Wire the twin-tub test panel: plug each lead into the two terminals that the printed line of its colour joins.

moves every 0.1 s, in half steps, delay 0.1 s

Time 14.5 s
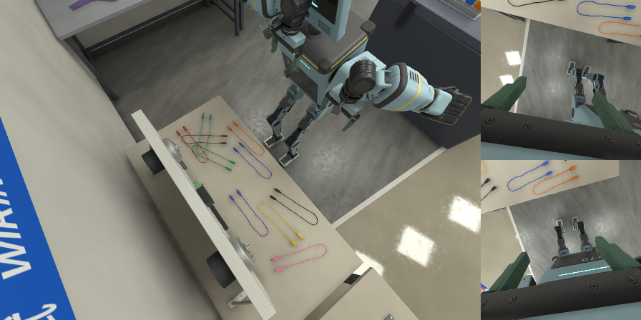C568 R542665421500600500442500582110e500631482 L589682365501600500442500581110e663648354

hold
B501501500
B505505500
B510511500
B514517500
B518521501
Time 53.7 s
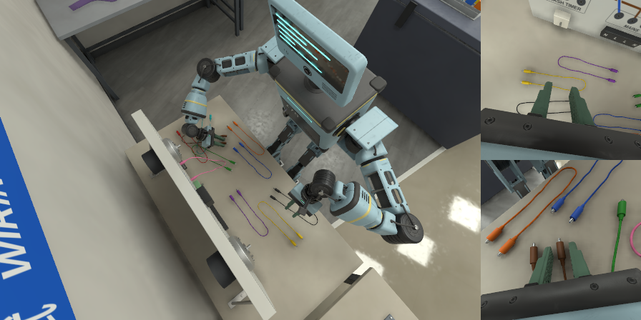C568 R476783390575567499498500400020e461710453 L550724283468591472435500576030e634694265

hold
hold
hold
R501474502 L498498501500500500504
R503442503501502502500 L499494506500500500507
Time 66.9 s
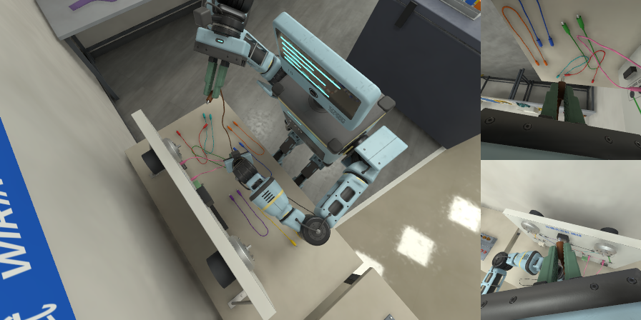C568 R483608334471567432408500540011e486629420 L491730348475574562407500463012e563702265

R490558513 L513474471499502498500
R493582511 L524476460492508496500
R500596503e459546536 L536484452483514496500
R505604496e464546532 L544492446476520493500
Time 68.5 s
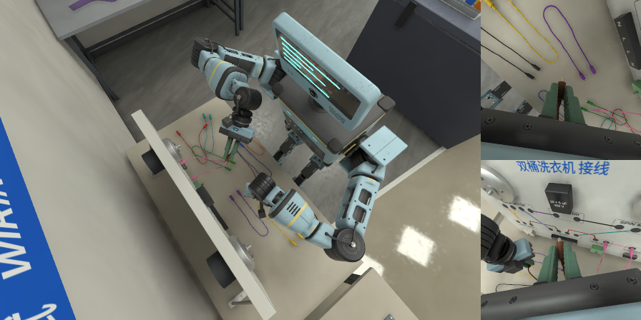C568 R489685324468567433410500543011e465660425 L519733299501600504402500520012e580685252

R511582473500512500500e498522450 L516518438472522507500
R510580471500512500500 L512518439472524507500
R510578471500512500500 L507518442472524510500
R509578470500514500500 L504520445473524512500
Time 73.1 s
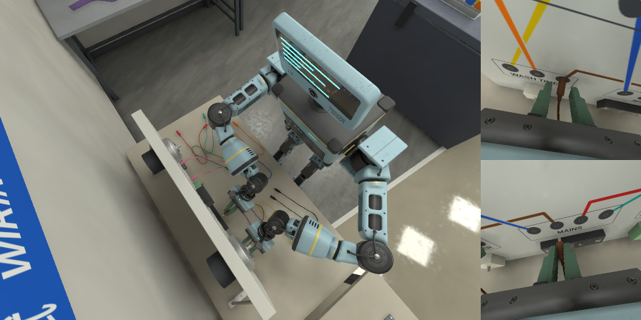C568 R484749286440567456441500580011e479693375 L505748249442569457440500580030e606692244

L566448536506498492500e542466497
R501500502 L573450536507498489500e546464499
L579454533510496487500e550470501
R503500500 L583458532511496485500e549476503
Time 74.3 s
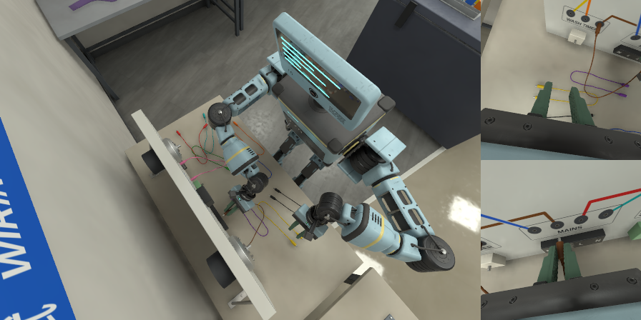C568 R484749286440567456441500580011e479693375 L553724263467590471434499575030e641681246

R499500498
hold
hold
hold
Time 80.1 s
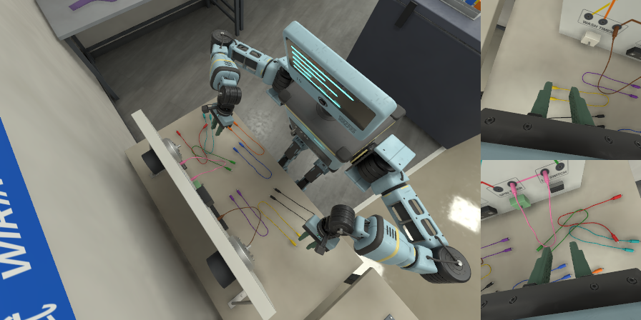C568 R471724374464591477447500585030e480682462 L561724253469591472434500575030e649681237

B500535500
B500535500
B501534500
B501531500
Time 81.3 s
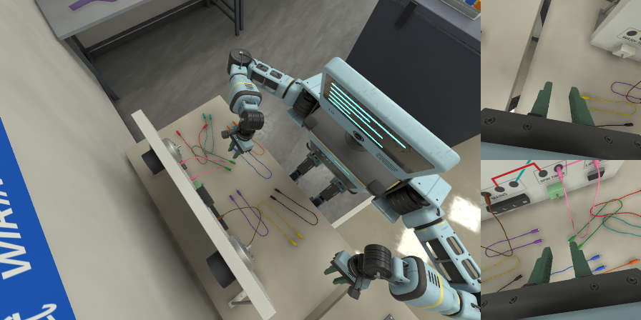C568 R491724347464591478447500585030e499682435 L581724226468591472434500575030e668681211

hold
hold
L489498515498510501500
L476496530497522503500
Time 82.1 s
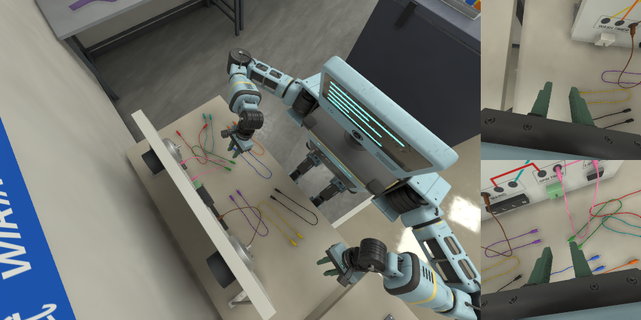C568 R490724347464591477447500585030e499682435 L573724234459589480455500589030e664681210

L455512555498550510500e471502496
L454512558499552508500e468500495
L456512560499552508500e467502494
L457514564501550507500
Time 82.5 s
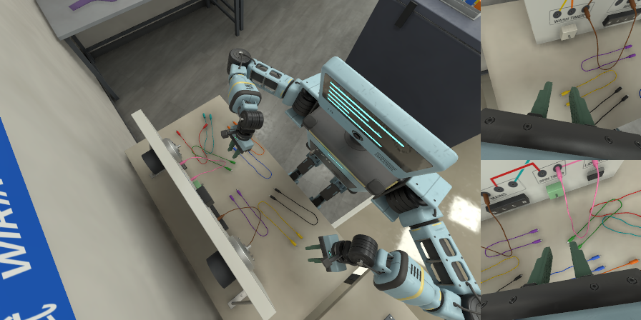C568 R490724347464591478447500585030e499682435 L563726246449586496493500600030e657681208

L458518565502550509500
L458518568502550509500
L459518570504550507500
L460520571504550507500e440510500
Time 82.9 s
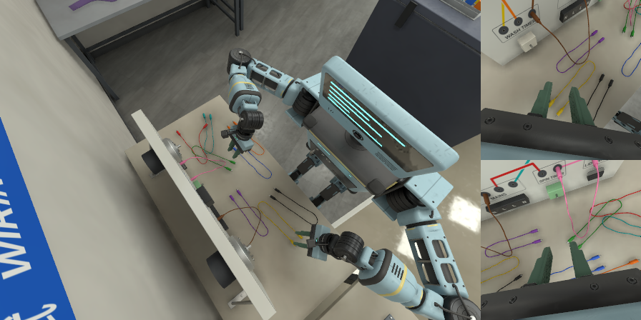C568 R490724347464591478447500585030e499682435 L553730261446583517531500595030e646683207

L460524571504550507500e431512505
L459526573505548506500e428518507
L454530574505546506500e416524514
L449532573505542506500e413528520
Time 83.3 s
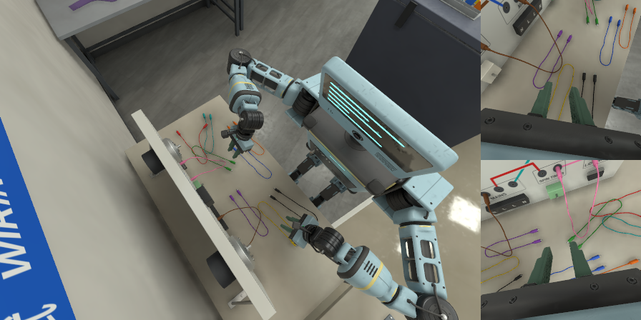C568 R490724347464591478447500585030e499682435 L544735277453579539564500577030e631687208

L441536569504526502500e406530528
L428534564501510502500e405524536
L423542558e409526544
L419542553e414524547
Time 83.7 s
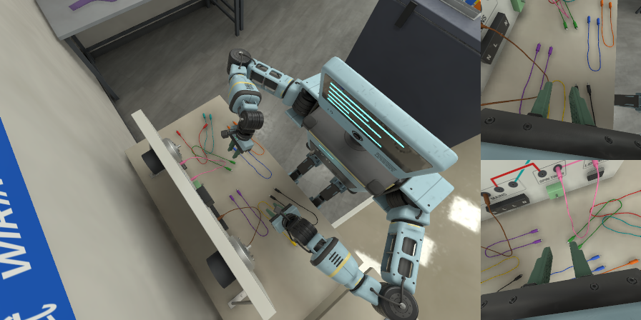C568 R490724347464591478447500585030e498682435 L531743292461577551579499561030e610693214

L420548550500500500500e419528553
L420552545e429534555
L424556536e439536555
L434564530e449540552
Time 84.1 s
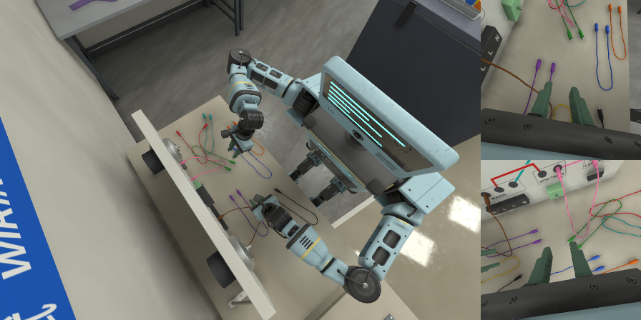C568 R490724347464590477447500585030e499682435 L513753304462577551580499561030e592699226

L456554518
L477540506500498503500
L492524499
hold
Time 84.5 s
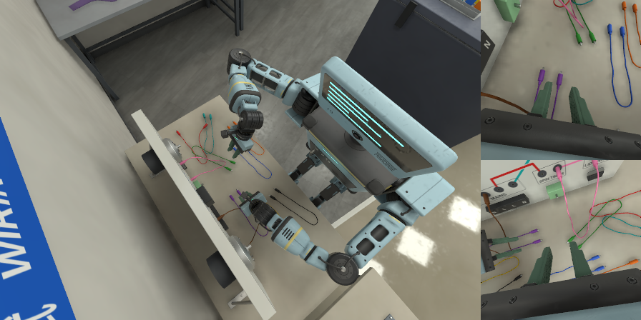C568 R490724347464591477447500585030e499682435 L503765309461577551579500561030e585707235

L500500497
hold
hold
hold
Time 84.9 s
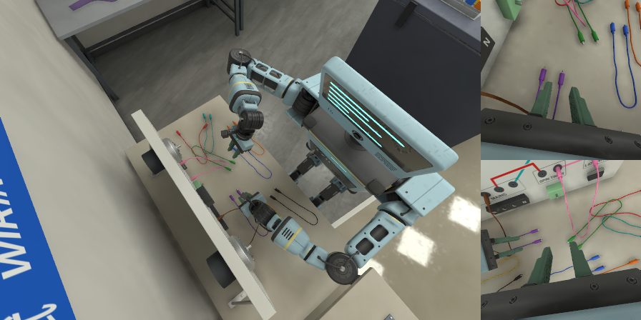C568 R490724347464591477447500585030e499682435 L503766309460576551579500561030e585707235

L484518521508500506500
L472538541515500511500
L473558540515500511500
L480566529512500508500e498558535
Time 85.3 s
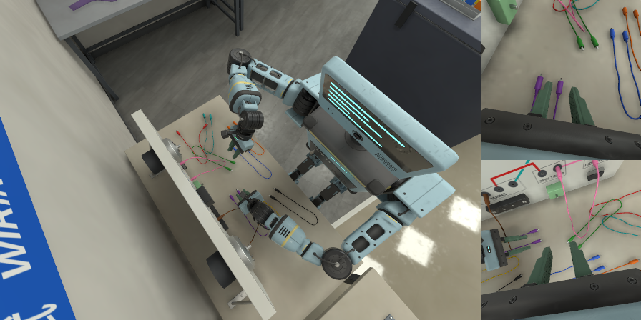C568 R490724347464591478447500585030e499682435 L499774315456570557579500561030e584717240

L488560517507500505500
L495542507
L498522501
L500508500
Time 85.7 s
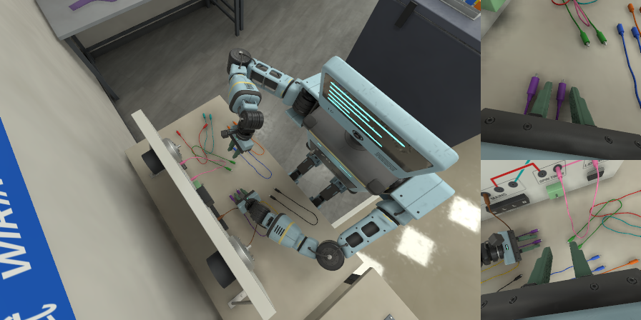C568 R490724347464591477447500585030e499682435 L497783318455567559579500561030e584723245

hold
hold
L501502502500500500470
hold
L499502498
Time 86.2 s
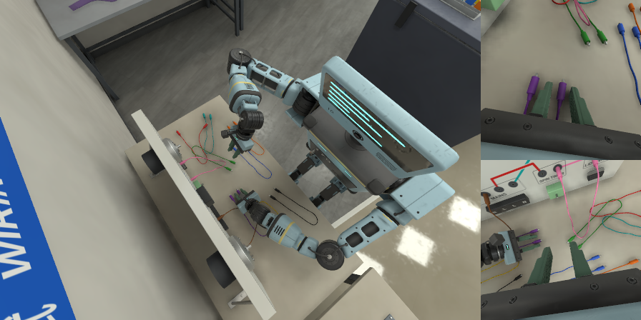C568 R491724347464591477447500585030e499682435 L497783318455567559579500561022e584724245

hold
hold
hold
R500498500500500500503 L521488516
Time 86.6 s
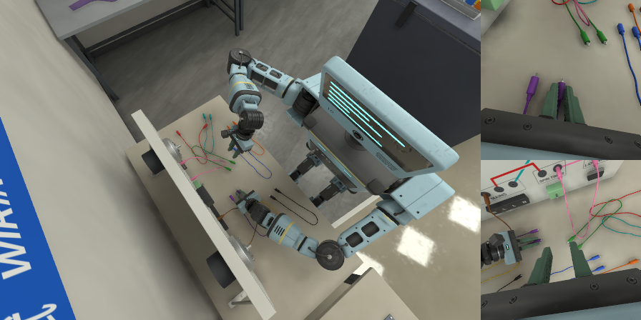C568 R491724347464591477447500585030e499682435 L497783318454567559579500561011e584724245

R501498502500500500507 L545472533
R507498505502506496500 L554444541500496500500
R511500507505512491503 L556424540499492498500
R514502507510518484500 L538408528499484498500
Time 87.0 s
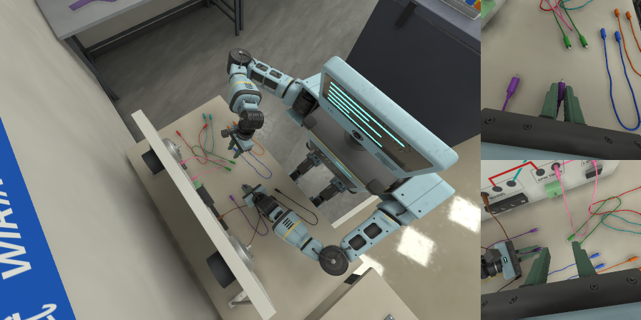C568 R491724348465592480450500587040e498682435 L506774325453567558578501563011e585719241

R514506507511524478504 L517398512502476499500
R515508506511528476500 L497392497502470499500
R515510506511528476500 L484392487500468500500
R515510506508528475500 L475394482500470500500e483452501
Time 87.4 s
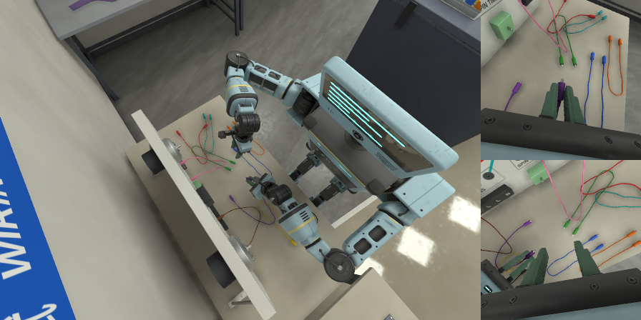C568 R495725349479597492467500594044e496680430 L509752326443567548565500576011e585714237

R515510506507528474500 L471398477500470500500e480444504
R514510504505528475500 L470398476500470500500e479442506
R514510501504526473500 L468400474500470500500e479442509
R514508499501526473500 L467398473500470500500e480438514
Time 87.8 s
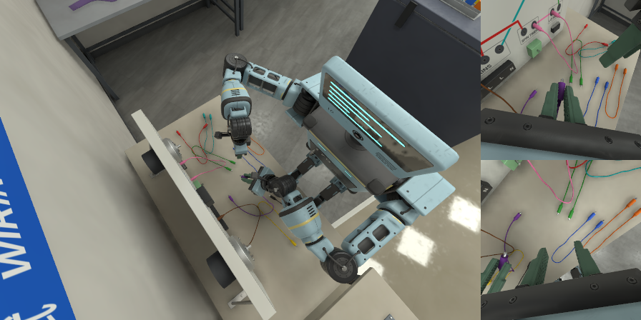C568 R498727350497600499488500599044e494680427 L503729321434567534545500589011e581702238

R513510497501528473500 L467400473500470500500e481436518
R513510497500528474500 L470398473500470500500e482432520
R512512495498526476500 L471398474500470500500e483432524
R511510494497526474500 L473396476498472501500e486432530
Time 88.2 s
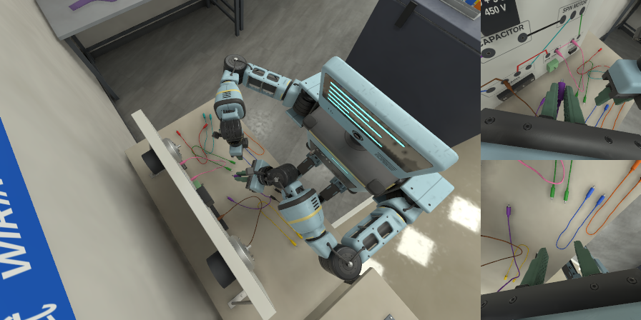C568 R501730350517598498509500600044e494682427 L496706315428567518524499597011e577688242

R509510492496528473500 L477392478498472501500e490428532
R507512489494528474500 L481394480500472500500e492426535
R508514488493526475500 L483394483500472500500
R507512486491526476500 L487390487498474501500
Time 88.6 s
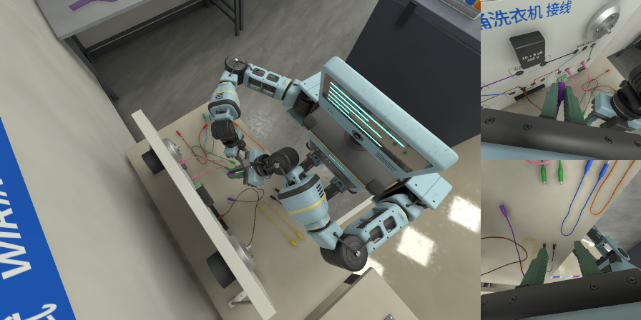C568 R503732348536593489529500596044e495685429 L491683310426567502502500600011e574672249

R506514485491528476500 L491388489498476501500
R503514482488528476500 L495394494500486500500
R501516479487528477500 L499402498
R498518476487526477500 L502418499e511452530
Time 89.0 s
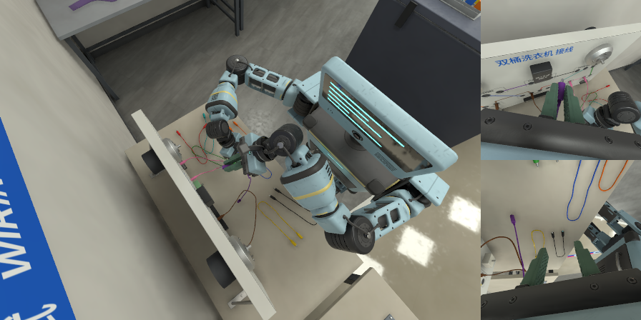C568 R504735344548583473549500587044e497688432 L489659308427568491488500599011e574657259

R497520471486524480500 L504432499e515460521
R492526465490516488500 L510448500
R490534462496508495500 L514462499
R488532460499502498500 L516472500
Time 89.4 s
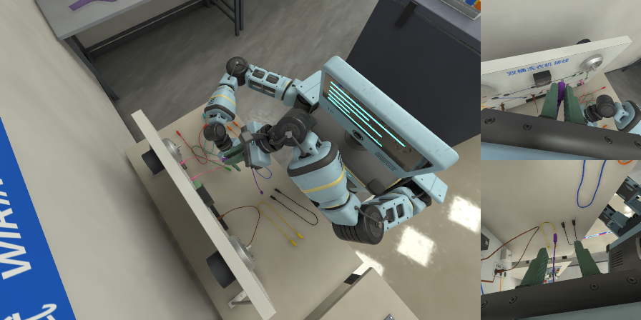C568 R502740337553575459561500579044e497692433 L491645308427567491489500599011e576648265

R488528463e483506467 L516484497
R492522471e486500470 L517492499
R494518477 L517498499
R494516479 L516500500
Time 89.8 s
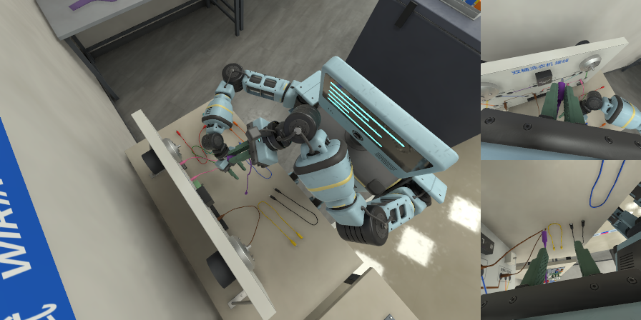C568 R500746330553574459562500579044e493693426 L494642307426567492489500599011e578646265

R494516479 L516500500
R495516478 L517500499
R496514480 L517500499
R499514480 L517500502
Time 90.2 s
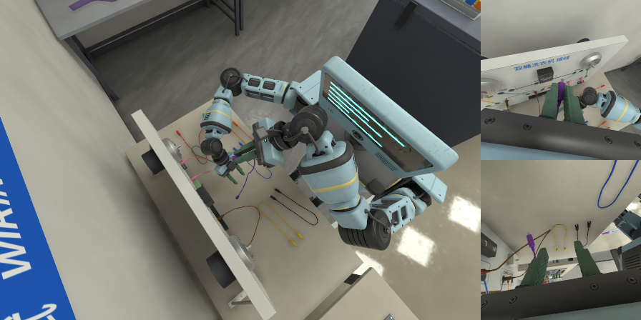C568 R499750325553574459562500579044e491695421 L498642307426567491489500599011e579646262

R500514482 L516500500
R503514482 L513502500
R504512483 L507502499
R506512485 L503500500
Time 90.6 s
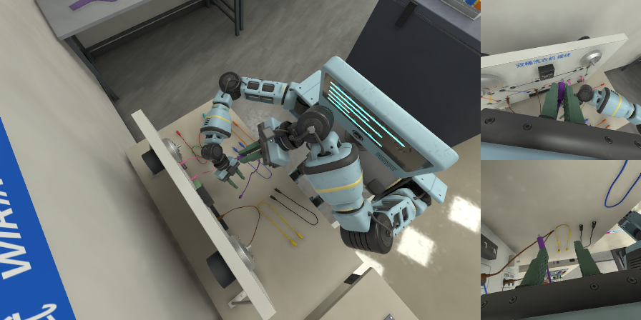C568 R499753321553574459562500579044e490696417 L501642307426567492489500599011e580646260

R505510488
R505508491
R505506493
hold
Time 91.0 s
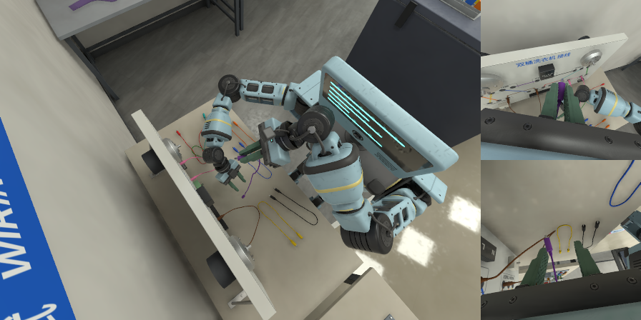C568 R500755318553574459562500579044e489697414 L501642307427567492489500599011e580646260

hold
hold
hold
hold
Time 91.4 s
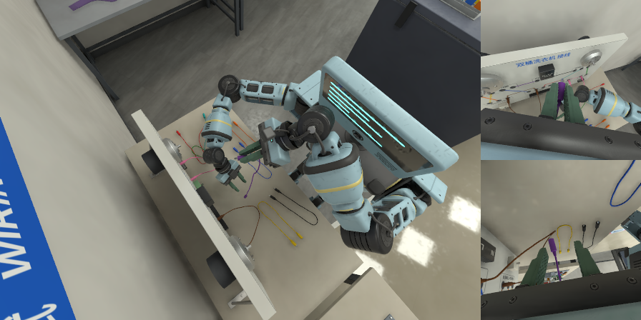C568 R500755318553574459562500579044e489697414 L501642307426567492489500599011e580646260

hold
hold
hold
hold
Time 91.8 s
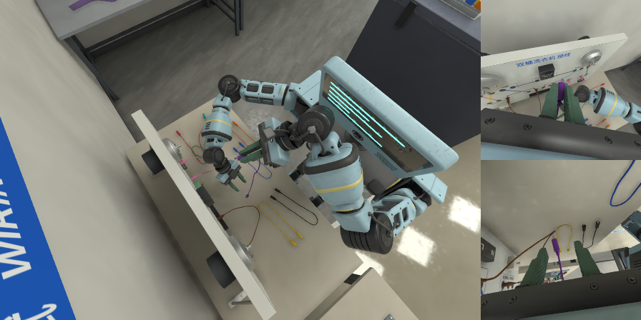C568 R500755318553574459562500579044e489697414 L501642307426567492489500599011e580646260

hold
hold
hold
hold
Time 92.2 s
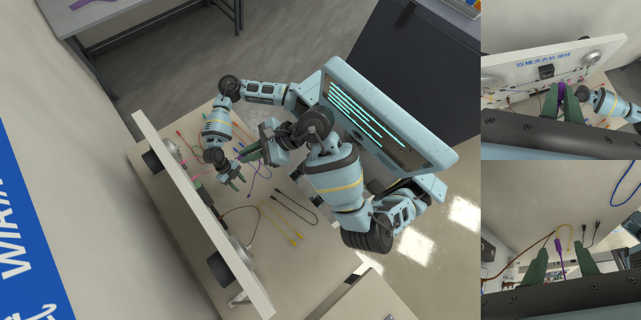C568 R500755318553574459562500579044e489697414 L501642307426567492489500599011e580646260

hold
hold
hold
hold
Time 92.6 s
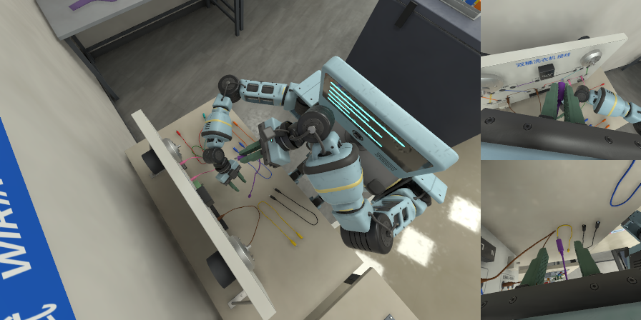C568 R500755318553574459562500579044e489697414 L501642307426567492489500599011e580646260

hold
hold
hold
hold
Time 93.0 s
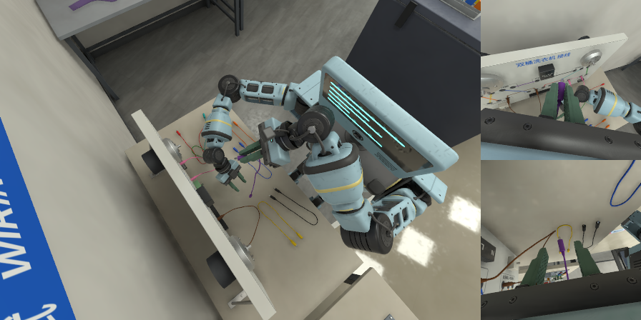C568 R500755318553574459562500579044e489697414 L501642307426567492489500599011e580646260

hold
hold
hold
hold
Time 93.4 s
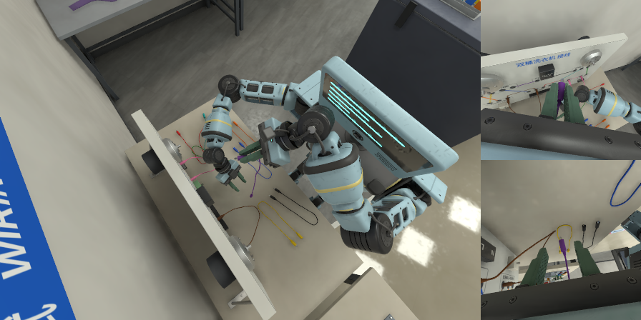C568 R500755318553574459562500579044e489697414 L501642307426567492489500599011e580646260

hold
hold
hold
hold
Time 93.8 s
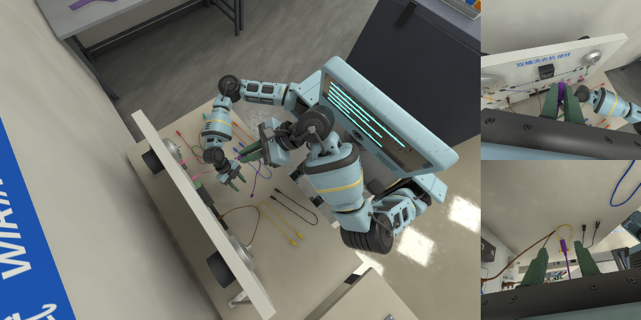C568 R500755318553574459562500579044e489697414 L501642307426567492489500599011e580646260

hold
hold
hold
hold
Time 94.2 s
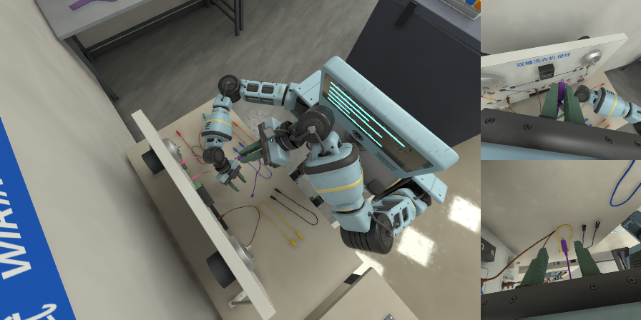C568 R500755318553574459562500579044e489697414 L501642307426567492489500599011e580646260

hold
hold
hold
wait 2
R518520488503500503500
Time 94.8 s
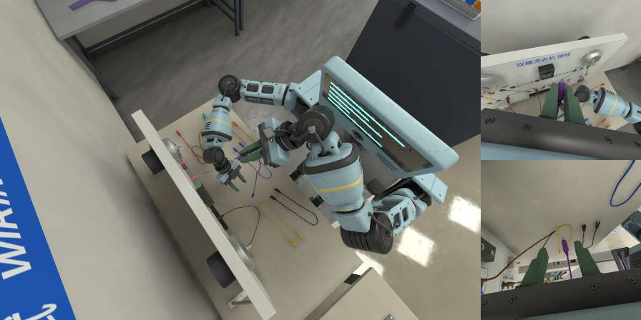C568 R500755318553574459562500579044e489697414 L501642307426567492489500599011e580646260

R538538477504500505500
R553542467505500506500
R556532462505500506500e491502458
R547522469504500505500
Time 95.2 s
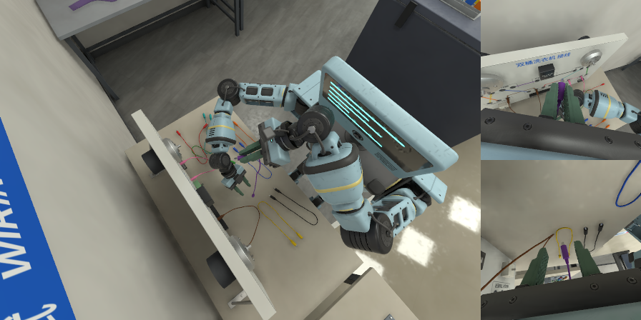C568 R509762313550577461562500579044e488699406 L501642307427567492489500599011e580646260

R531510477
R517504489
hold
hold
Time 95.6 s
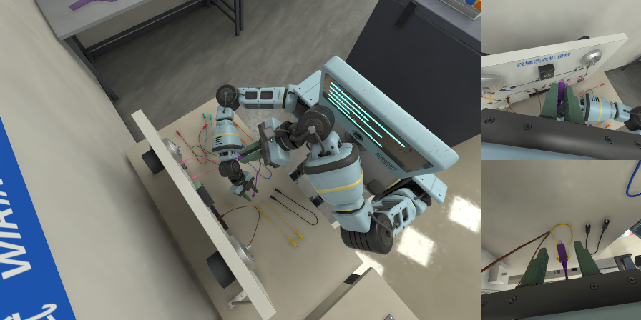C568 R515764308549579462562500579044e487699403 L501642307426567492489500599011e580646260

hold
hold
R500500500500500500460
R500500500500500500460
R500500500500500500464
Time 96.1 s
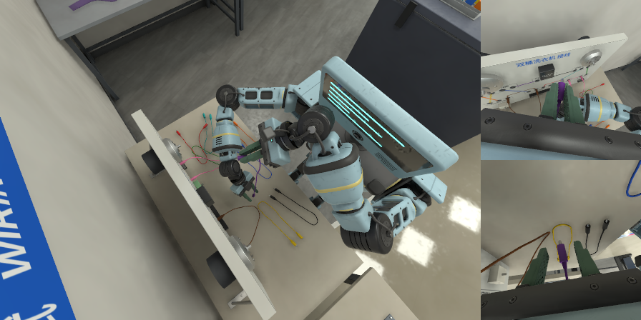C568 R515764308549579462562500579036e487700403 L501642307426567492489500599011e580646260

hold
hold
hold
hold
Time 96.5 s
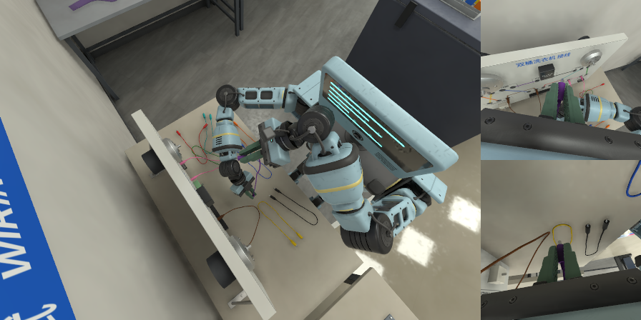C568 R515764308549578462562500579011e487700403 L501642307427567492489500599011e580646260

hold
hold
R499474514 L511524485
R498448530 L524548470
R510428544 L533566458e514542432
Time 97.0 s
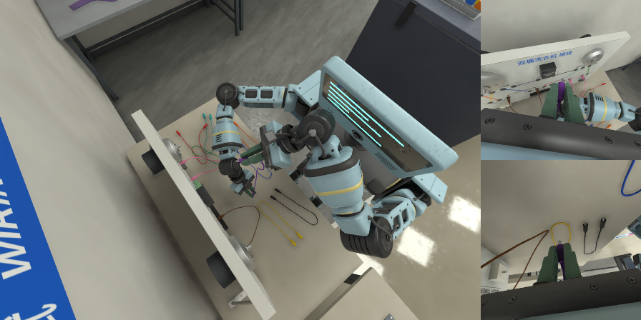C568 R515761311549578462562500579011e487699405 L503645305426567491489500599011e580647258

R520418553501500502500 L536578455e520548427
R520418553 L534588456e523552430
R516424549503496503500 L528592459500498500500
R511444551511482514500 L519582464500492500500
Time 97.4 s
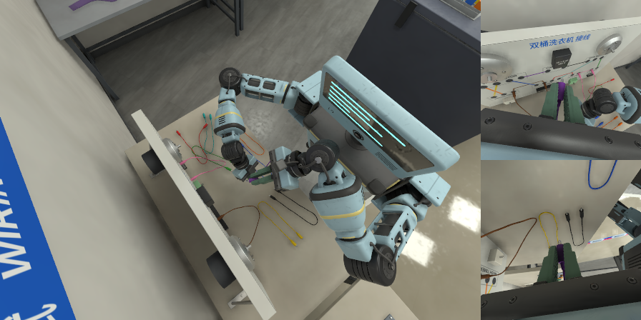C568 R519743322547579462562501578011e490691417 L510663296426567491489500599011e584658242

R504460556519470526500 L513566471500488500500
R497470554519466533500 L508556475500486497500
R488476546519464536500 L506552479500486497500
R479478538519464539500e495460475 L504546479500486500500
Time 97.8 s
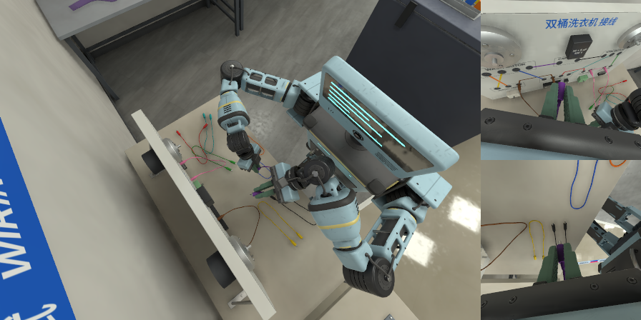C568 R519734333536591481544501590012e491684420 L513678290427567485480500598011e587667235

R473480530516464539500e497462477 L501544479500486500500
R468480521512464540500e498468478 L500544482500486500500
R463482512509466539500 L499542483500486500500
R458482503505466540500 L498542481500486500500
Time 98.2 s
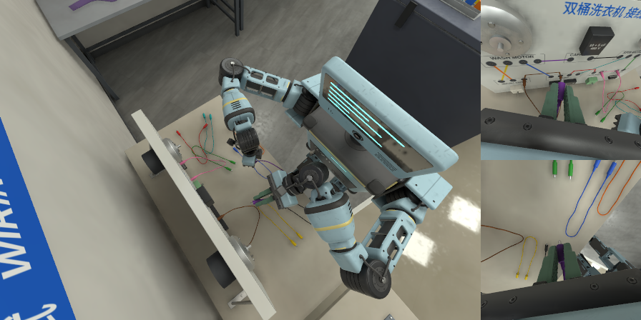C568 R513730339510599498518500598012e491676416 L513688285429567477469500595011e587672233

R455482493502464540500 L498542481500486500500
R455482483500464541500 L498542481500486500500e499514498
R456482474497466541500 L495540481500486500500
R456482466495466541500 L492540481500486500500
